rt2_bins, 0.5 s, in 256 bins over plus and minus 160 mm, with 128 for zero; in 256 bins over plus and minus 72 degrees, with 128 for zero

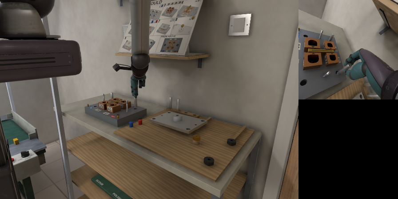R 503 242 120, 7 13 -99, 47 87 15, 7, tips 15 35 124, 24 57 125, 6 57 125, -10 43 56, -22 42 51. Base. Camera -9 -557 380, 58 76 -29, 80 -60 -1

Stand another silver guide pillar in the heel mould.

0 128 128 127 128 128 128 255 128 128 128 128 128 128 128 128 128 128 128 128 128 128 128 128 128 128
